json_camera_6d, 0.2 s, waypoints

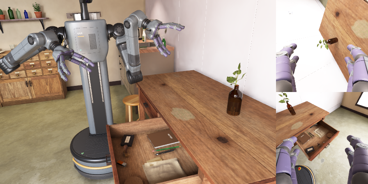R -311 -111 1031, 70 69 -14, -50 34 -80, 151, tips 22 -87 176, 22 87 176, -22 87 176, -22 -87 176. L 203 -292 1118, 78 59 -21, -33 68 66, 151, tips 22 88 176, 22 -88 176, -22 -88 176, -22 88 176. Camera 765, -5 -93 -36
{"right": {"position": [-0.311, -0.111, 1.031], "rotation": [0.503, -0.633, -0.588, -0.500, 0.342, -0.796], "gripper": 0.151, "thumb": [0.022, -0.087, 0.176], "index": [0.022, 0.087, 0.176], "middle": [-0.022, 0.087, 0.176], "ring": [-0.022, -0.087, 0.176]}, "left": {"position": [0.203, -0.292, 1.118], "rotation": [-0.530, 0.446, -0.721, -0.327, 0.677, 0.660], "gripper": 0.151, "thumb": [0.022, 0.088, 0.176], "index": [0.022, -0.088, 0.176], "middle": [-0.022, -0.088, 0.176], "ring": [-0.022, 0.088, 0.176]}}

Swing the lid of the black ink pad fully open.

{"right": {"position": [-0.311, -0.111, 1.031], "rotation": [0.503, -0.633, -0.588, -0.500, 0.342, -0.796], "gripper": 0.151, "thumb": [0.022, -0.087, 0.176], "index": [0.022, 0.087, 0.176], "middle": [-0.022, 0.087, 0.176], "ring": [-0.022, -0.087, 0.176]}, "left": {"position": [0.163, -0.224, 1.094], "rotation": [-0.618, 0.301, -0.727, -0.428, 0.647, 0.631], "gripper": 0.151, "thumb": [0.022, 0.088, 0.176], "index": [0.022, -0.088, 0.176], "middle": [-0.022, -0.088, 0.176], "ring": [-0.022, 0.088, 0.176]}}
